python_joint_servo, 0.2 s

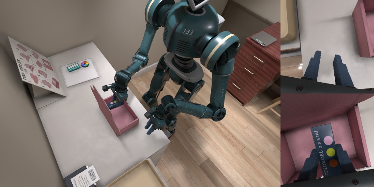R joints 26 -10 -29 90 -5 -106 34, 488 -28 119, 26 -4 -96, -9 -100 1, 35. L joints 8 28 -21 121 19 -91 6, 442 217 121, 47 -2 -88, -38 -91 -18, 26. Torso joints 469. Base. Camera 737 460 977, -39 -44 -81, -79 61 5
right.servo_j([0.461, -0.168, -0.508, 1.570, -0.086, -1.842, 0.597])
right.gripper.move(0.035)
left.servo_j([0.143, 0.497, -0.359, 2.114, 0.326, -1.580, 0.106])
left.gripper.move(0.026)
torso.move(0.469)
base.move(0.000, 0.000, 0.000)

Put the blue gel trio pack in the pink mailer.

right.servo_j([0.541, -0.240, -0.576, 1.394, -0.061, -1.790, 0.668])
right.gripper.move(0.000)
left.servo_j([0.146, 0.497, -0.359, 2.115, 0.328, -1.584, 0.106])
torso.move(0.468)
